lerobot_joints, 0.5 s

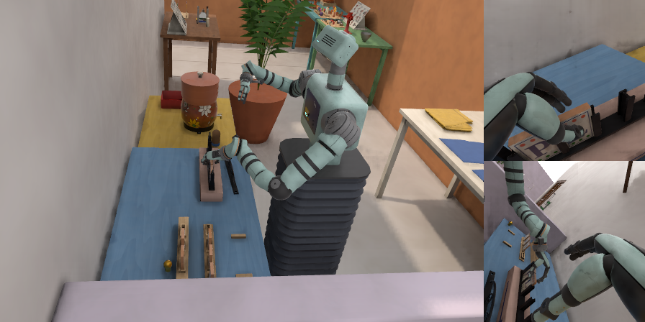R joints -10 58 25 118 150 -88 -31, 314 -316 322, 18 50 -85, 28 80 53, 81, tips 13 -10 103, 18 89 104, 3 90 105. L joints 42 20 -56 95 34 -68 102, 472 -64 130, 3 -50 -86, -100 1 -3, 32, tips 12 -17 105, 18 -61 106, 3 -61 106. Torso joints 366. Base. Camera 595 1384 1113, -15 -82 -55, -99 12 9
{"right_j1.pos": -10.0, "right_j2.pos": 58.0, "right_j3.pos": 25.1, "right_j4.pos": 117.8, "right_j5.pos": 149.8, "right_j6.pos": -87.9, "right_j7.pos": -30.7, "right_grip.pos": 100, "right_thumb_x.pos": 12.7, "right_thumb_y.pos": -10.5, "right_thumb_z.pos": 103.3, "right_index_x.pos": 17.8, "right_index_y.pos": 89.1, "right_index_z.pos": 104.2, "right_middle_x.pos": 3.4, "right_middle_y.pos": 89.7, "right_middle_z.pos": 105.2, "left_j1.pos": 41.9, "left_j2.pos": 20.0, "left_j3.pos": -56.4, "left_j4.pos": 94.6, "left_j5.pos": 34.3, "left_j6.pos": -68.1, "left_j7.pos": 101.9, "left_grip.pos": 39, "left_thumb_x.pos": 12.4, "left_thumb_y.pos": -17.2, "left_thumb_z.pos": 104.8, "left_index_x.pos": 17.6, "left_index_y.pos": -61.4, "left_index_z.pos": 105.7, "left_middle_x.pos": 3.0, "left_middle_y.pos": -61.4, "left_middle_z.pos": 105.6, "t1.pos": 365.9, "forward.pos": 0.0, "left.pos": 0.0, "turn_left.pos": 0.0}

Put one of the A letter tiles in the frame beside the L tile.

{"right_j1.pos": -10.0, "right_j2.pos": 58.0, "right_j3.pos": 25.0, "right_j4.pos": 117.9, "right_j5.pos": 149.7, "right_j6.pos": -87.8, "right_j7.pos": -30.7, "right_grip.pos": 100, "right_thumb_x.pos": 12.6, "right_thumb_y.pos": -10.3, "right_thumb_z.pos": 103.3, "right_index_x.pos": 17.8, "right_index_y.pos": 89.0, "right_index_z.pos": 104.3, "right_middle_x.pos": 3.4, "right_middle_y.pos": 89.6, "right_middle_z.pos": 105.3, "left_j1.pos": 45.5, "left_j2.pos": 26.6, "left_j3.pos": -50.8, "left_j4.pos": 103.7, "left_j5.pos": 46.2, "left_j6.pos": -77.0, "left_j7.pos": 102.2, "left_grip.pos": 40, "left_thumb_x.pos": 12.5, "left_thumb_y.pos": -17.3, "left_thumb_z.pos": 104.8, "left_index_x.pos": 17.6, "left_index_y.pos": -61.5, "left_index_z.pos": 105.6, "left_middle_x.pos": 3.0, "left_middle_y.pos": -61.5, "left_middle_z.pos": 105.6, "t1.pos": 366.1, "forward.pos": 0.1, "left.pos": -0.1, "turn_left.pos": 0.0}
